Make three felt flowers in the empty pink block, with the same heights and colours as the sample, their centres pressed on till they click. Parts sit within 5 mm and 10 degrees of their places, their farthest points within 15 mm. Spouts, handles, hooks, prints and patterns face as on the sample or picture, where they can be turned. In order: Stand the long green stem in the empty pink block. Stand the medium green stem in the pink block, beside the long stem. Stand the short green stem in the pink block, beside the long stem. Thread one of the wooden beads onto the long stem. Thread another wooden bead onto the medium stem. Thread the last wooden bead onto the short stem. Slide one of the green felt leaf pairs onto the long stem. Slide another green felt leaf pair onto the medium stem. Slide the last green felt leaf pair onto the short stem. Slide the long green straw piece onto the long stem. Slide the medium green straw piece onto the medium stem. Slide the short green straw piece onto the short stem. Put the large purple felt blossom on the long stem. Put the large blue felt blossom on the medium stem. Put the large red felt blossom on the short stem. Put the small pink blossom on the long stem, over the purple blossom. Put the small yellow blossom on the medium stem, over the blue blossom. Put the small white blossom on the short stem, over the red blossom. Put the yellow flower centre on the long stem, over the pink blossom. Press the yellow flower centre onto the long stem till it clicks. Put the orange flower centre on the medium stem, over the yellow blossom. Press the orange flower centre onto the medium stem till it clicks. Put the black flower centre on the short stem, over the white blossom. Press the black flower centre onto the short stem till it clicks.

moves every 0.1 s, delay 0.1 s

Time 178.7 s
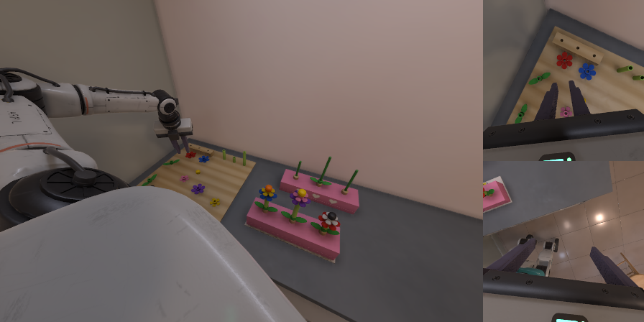C540 R596557227500600500562500422128e592495153 L433615405494594533598499519026e400528322 E551540

L459517514501493501500
L469516511501495500500
L479514506500496500500
L489511503500498501500
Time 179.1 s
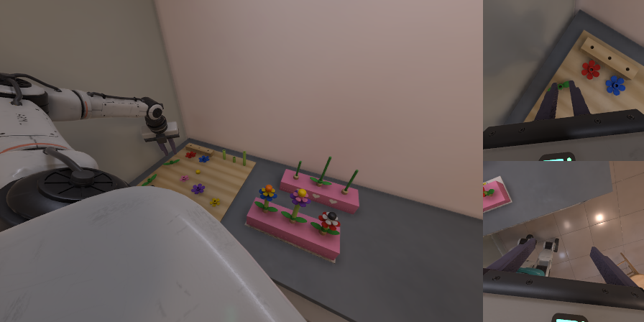C540 R596557227500600500562500422128e592495153 L416622411491594532596500529026e400530323 E551540

L496506501
hold
hold
hold
hold
